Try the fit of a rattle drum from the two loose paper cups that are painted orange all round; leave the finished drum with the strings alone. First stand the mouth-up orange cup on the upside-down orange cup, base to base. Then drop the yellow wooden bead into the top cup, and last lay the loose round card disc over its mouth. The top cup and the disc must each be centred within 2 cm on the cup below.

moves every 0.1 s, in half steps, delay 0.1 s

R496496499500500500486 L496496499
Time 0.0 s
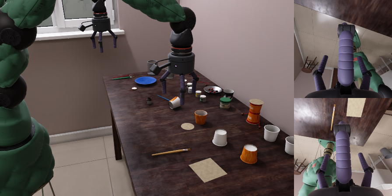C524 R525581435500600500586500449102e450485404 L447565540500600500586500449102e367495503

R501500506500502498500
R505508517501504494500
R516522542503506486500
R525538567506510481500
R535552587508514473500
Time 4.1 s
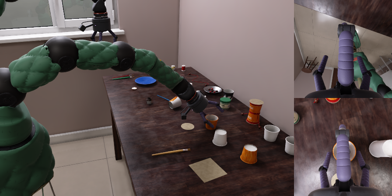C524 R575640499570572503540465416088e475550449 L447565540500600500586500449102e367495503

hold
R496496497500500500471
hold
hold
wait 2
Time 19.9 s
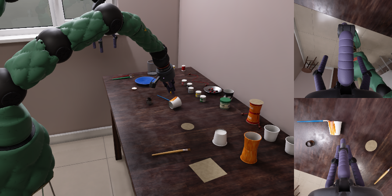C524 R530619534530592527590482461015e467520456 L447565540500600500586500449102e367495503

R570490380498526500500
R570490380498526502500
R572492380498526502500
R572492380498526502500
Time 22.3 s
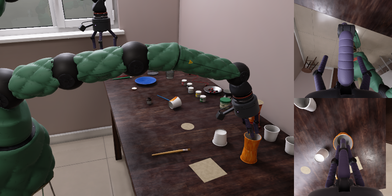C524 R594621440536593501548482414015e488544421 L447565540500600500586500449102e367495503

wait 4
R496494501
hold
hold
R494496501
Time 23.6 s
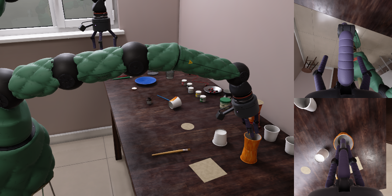C524 R594621440536593501548482414015e488544421 L447565540500600500586500449102e367495503

hold
hold
hold
hold
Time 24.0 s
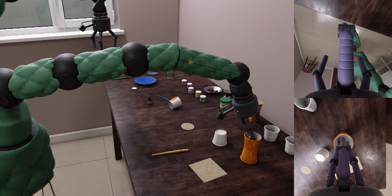C524 R594621440536593501548482414023e488544421 L447565540500600500586500449102e367495503

hold
hold
hold
hold
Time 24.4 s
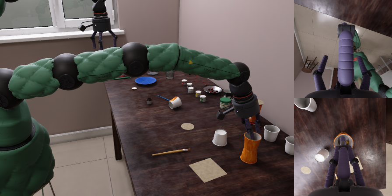C524 R594621440536593501548482414027e488544421 L447565540500600500586500449102e367495503

R492484498
R488470499
R481448502
R474436509500500502473
R461444529501500504500
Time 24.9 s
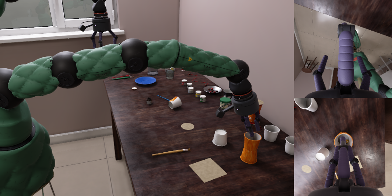C524 R593618440536593501548482414027e487540420 L447565540500600500586500449102e367495503

R450464551500502508500
R439496577499502512500
R433518594499504516500
R429532606501504516500
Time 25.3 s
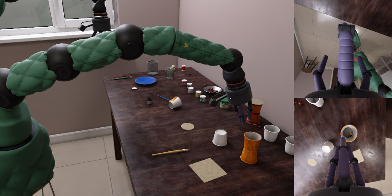C524 R586611447533595501548484414018e485531422 L447565540500600500586500449102e367495503

R428536608501504516500
R428536610501504516500
R428536610501504516500
R428538610501504515500
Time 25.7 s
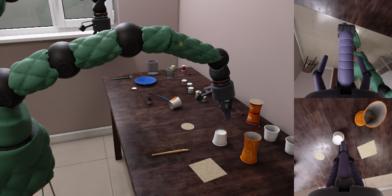C524 R575618464524597500547488413002e483532431 L447565540500600500586500449102e367495503

R428540610501504515500
R429540606501504513500
R432544602501504513500
R440552590
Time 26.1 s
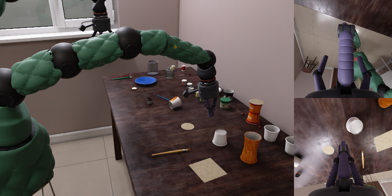C524 R564625482515599500546492411002e481537441 L447565540500600500586500449102e367495503

R449562577501502506500
R458572563
R465572552
R472560537
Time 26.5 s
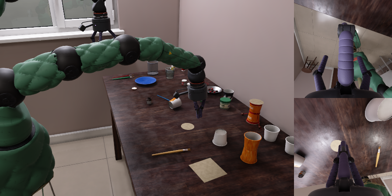C524 R555635496511599499545495411002e480545449 L447565540500600500586500449102e367495503

R480544526
R487522514
hold
hold
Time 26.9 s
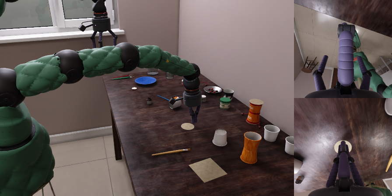C524 R552643501511599499545495411002e479551453 L447565540500600500586500449102e367495503

hold
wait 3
R498496498
hold
hold
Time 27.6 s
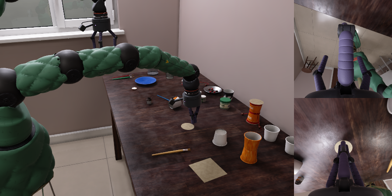C524 R552644501511599500545495411002e479551453 L447565540500600500586500449102e367495503

hold
R496500497
R496504497
R496514499
R496520499500498502500
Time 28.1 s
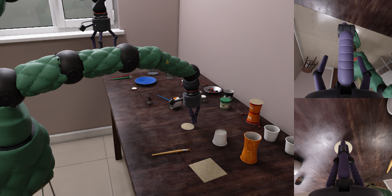C524 R552645501511599500545495411002e479552453 L447565540500600500586500449102e367495503

R496522499
R496518499
R494512499
R494506499
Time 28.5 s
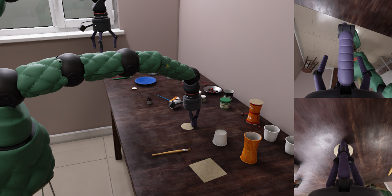C524 R552649501510600499546495411002e479557454 L447565540500600500586500449102e367495503

R484504499
R471504500
R449504501
R428504503500500500500
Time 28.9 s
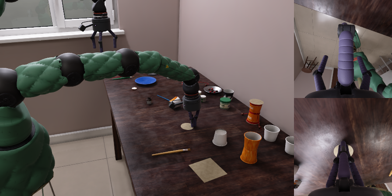C524 R551649501510599500545495411002e479555454 L447565540500600500586500449102e367495503

R409504503
R403504502
R402504502
R401504504
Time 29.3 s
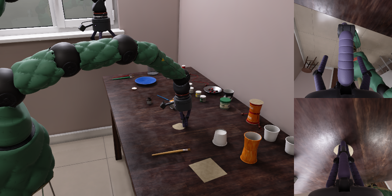C524 R540649502511599500545495411002e477543452 L447565540500600500586500449102e367495503

R401504504
R401504504
R401504504
R401504504
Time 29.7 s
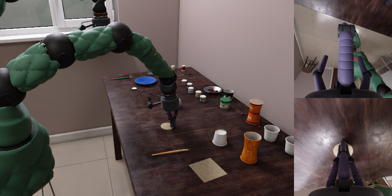C524 R525649503511599500545495411002e473533451 L447565540500600500586500449102e367495503

R401504504
R401504504
R403504504
R401504504
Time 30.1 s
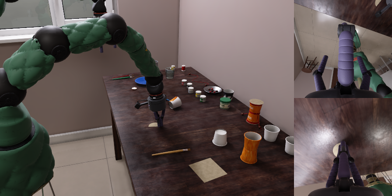C524 R510649504511599500545495411002e469526451 L447565540500600500586500449102e367495503

R401504504
R403504504
R403504504
R403504504
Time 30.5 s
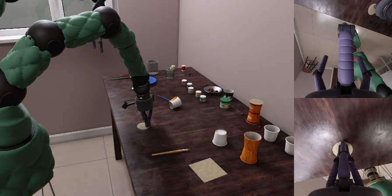C524 R495649504511599500545495411002e464522452 L447565540500600500586500449102e367495503

R405504505
R409504503
R426504503
R444504503
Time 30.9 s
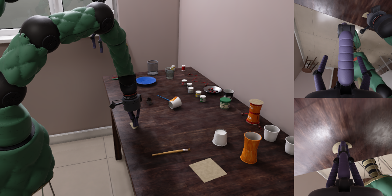C524 R480649505511599500545495411002e459518454 L447565540500600500586500449102e367495503

R465504501
hold
hold
hold
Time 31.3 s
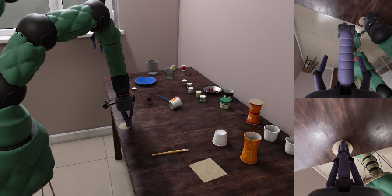C524 R474649505511599500545495411002e456517455 L447565540500600500586500449102e367495503

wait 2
R494502499
R490502500
R482502500
R473502501
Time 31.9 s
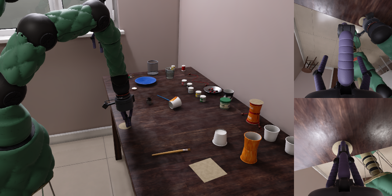C524 R473649506510599500545495411002e456517455 L447565540500600500586500449102e367495503

R469502500
R469504500
R473504501
R480504500
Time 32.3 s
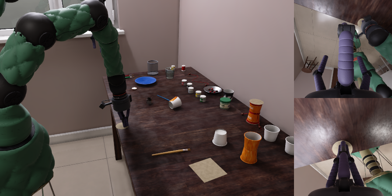C524 R469649506510599500546495411002e454517456 L447565540500600500586500449102e367495503

R486504499
hold
hold
hold
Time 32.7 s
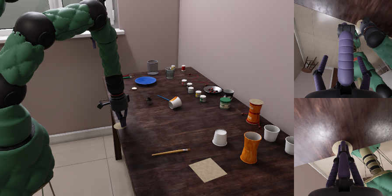C524 R467649506510599500545495411002e454517456 L447565540500600500586500449102e367495503

R496498499
R496494499
R496486499498498498500
R496478499495496493514
R494470501489492483500
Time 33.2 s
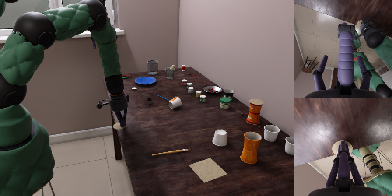C524 R466649506510600499546495411002e453516456 L447565540500600500586500449102e367495503

R490468500485486476500
R486468499480482469500
R484468499477478464500
R484468501475478464500
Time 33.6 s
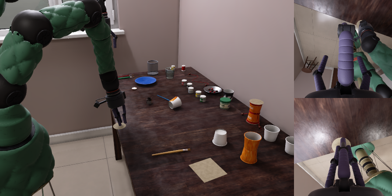C524 R465645505521598493550483415020e449514458 L447565540500600500586500449102e367495503

R484470501473478462500
R482470500473478462500
R482470498473478462500
R482468500475478462500
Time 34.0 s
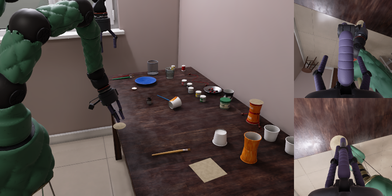C524 R463640505542589484555461426020e441515464 L447565540500600500586500449102e367495503

R482468500475476462500
R480470500475476462500e455522548
R478474499473476462500
R473484501473478462500
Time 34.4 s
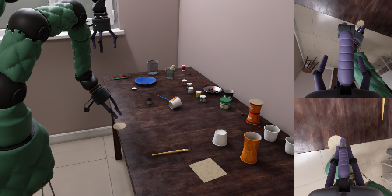C524 R460636505562576479553440440020e433517470 L447565540500600500586500449102e367495503

R469494502473478462500
R465504501475478462500
R461508502475476464500
R459512502475476464500
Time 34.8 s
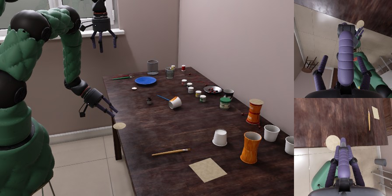C524 R456634506579557478545422456020e425524478 L447565540500600500586500449102e367495503

R459512502473478462500
R459514502473478462500
R461516502475478462500
R469524502475476464500
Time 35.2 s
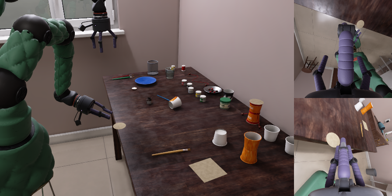C524 R449637506591536482531409474020e415536486 L446565540500600500586500449102e367495503

R479536502475476464500
R492550500475478464500
R502558500478480467500 L498498498
R506554499481482474500
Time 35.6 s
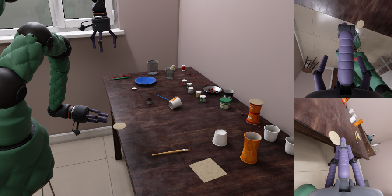C524 R445641507598517490516402489020e409552490 L446565540500600500586500449102e367495503

R508540500488486481500
R504522499492492488500
hold
hold
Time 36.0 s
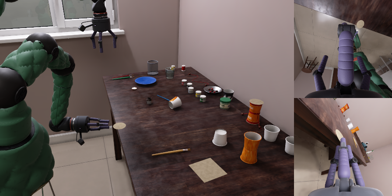C524 R446650507600501498501400500020e410567490 L446565540500600500586500449102e367495503

hold
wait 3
R500500498
hold
hold
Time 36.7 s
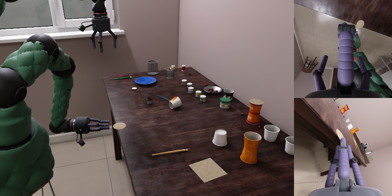C524 R447650507600500499500400500020e411568490 L446565540500600500586500449102e367495503

R500498500
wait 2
R506496499
R513496499
R523498497500498500500
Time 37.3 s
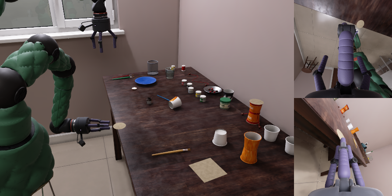C524 R447651507600500499500400500020e411569490 L446565540500600500586500449102e367495503

R529498498
R529498498
R527496499
R518496500502500498500
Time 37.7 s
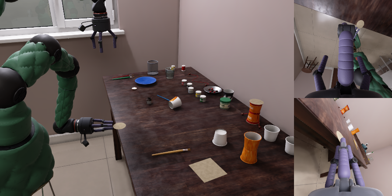C524 R452651507600500499501400501020e415569489 L446565540500600500586500449102e367495503

R513496499
hold
R500496498500500500500
hold
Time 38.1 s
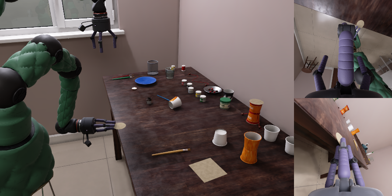C524 R454651507600500499500400500020e417569489 L446565540500600500586500449102e367495503

R498498500500500500486
hold
hold
hold
hold
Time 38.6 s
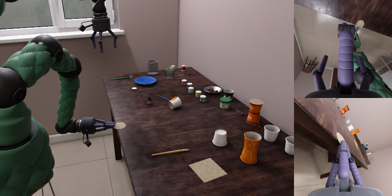C524 R454651507600500499500400500005e417569489 L446565540500600500586500449102e367495503

hold
R498496498500500500497
hold
hold
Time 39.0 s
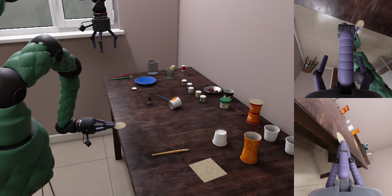C524 R454651507600500499500400500004e417569489 L446565540500600500586500449102e367495503

R500490500
R504478501
R512456501
R519434498
R530408494500502500500
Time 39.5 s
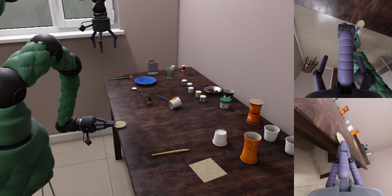C524 R455648507600500499500400500004e418566489 L446565540500600500586500449102e367495503

R539392490
R550386484500504500500
R562392476500506498500
R577414463500506498500
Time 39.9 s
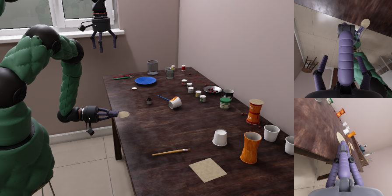C524 R461633506600501499501400500004e423551486 L446565540500600500586500449102e367495503

R593438448500508498500
R605460436500508500500
R613470430500508500500
R617476429500508498500
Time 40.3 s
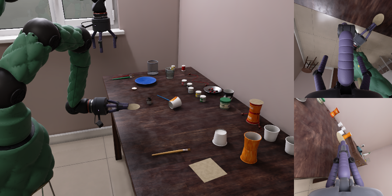C524 R475621499600501495501400500004e435540478 L446565540500600500586500449102e367495503

R618478427500508498500
R618480427500508498500
R616480426500508500500
R617484429500508500500
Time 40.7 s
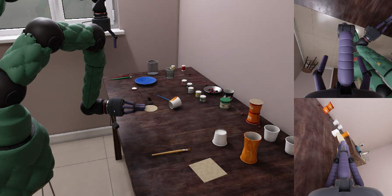C524 R492619489600500491500400500004e450536466 L447565540500600500586500449102e367495503

R617488430
R619494431500506500500
R621498431500506500500
R621500431500506500500
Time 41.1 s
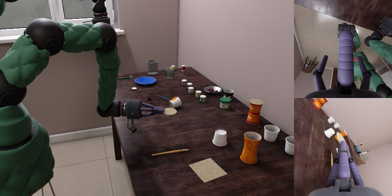C524 R515617476599500487500400500004e462535454 L447565540500600500586500449102e367495503

R621500431500506500500
R621500431
R620500433500506500500
R620500433
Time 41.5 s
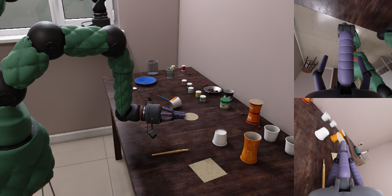C524 R535617466599500483500400500004e470536443 L447565540500600500586500449102e367495503

R620500433500506502500
R621498431
R620498433500506500500
R616502436
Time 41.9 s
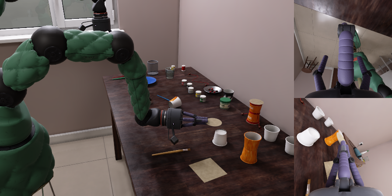C524 R556618455598500480500400500004e476539435 L447565540500600500586500449102e367495503

R610504443500504500500
R596510453
R581514466502502502500
R557516479
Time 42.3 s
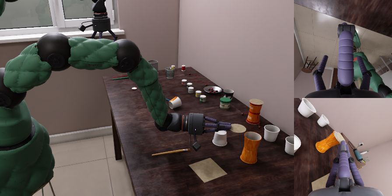C524 R575619445597499478499400500004e481544429 L447565540500600500586500449102e367495503

R537512489
R517506495
R506500499500500500500
R500496500
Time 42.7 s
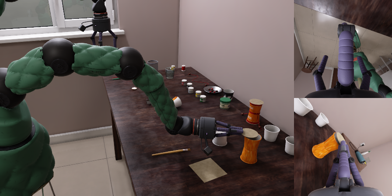C524 R583622442597500477500400500004e483549428 L447565540500600500586500449102e367495503

hold
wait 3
R496494501
hold
R496494501
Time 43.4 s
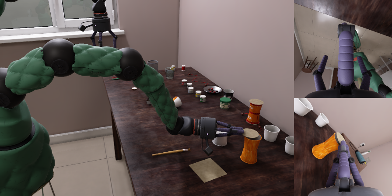C524 R584622442597500477500400500004e483550428 L447565540500600500586500449102e367495503

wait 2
R498498500
R498500500
R498504498
R500508498
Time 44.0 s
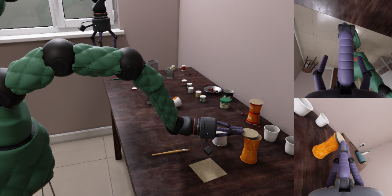C524 R583622443597500477500400500004e483550428 L447565540500600500586500449102e367495503

R500508498
R502506498
R500502498
R500500498500500500516
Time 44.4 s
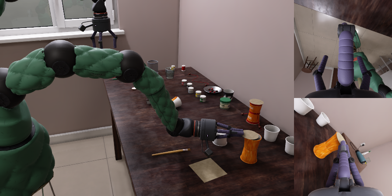C524 R584624442597500477500400500004e483552428 L447565540500600500586500449102e367495503

hold
hold
hold
hold
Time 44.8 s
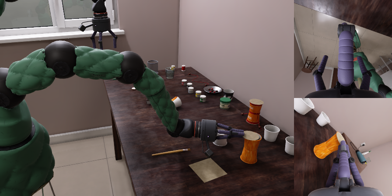C524 R584625442597500477500400500009e483552428 L447565540500600500586500449102e367495503

hold
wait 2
R492496500
R483496503
R470494506
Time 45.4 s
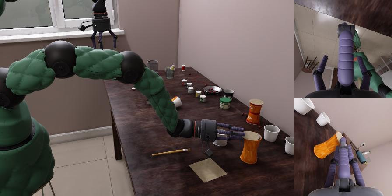C524 R584625442597500477500400500022e483552428 L447565540500600500586500449102e367495503

R457488509500500500538
R442476514
R429464518e494450511
R416446519e487436512
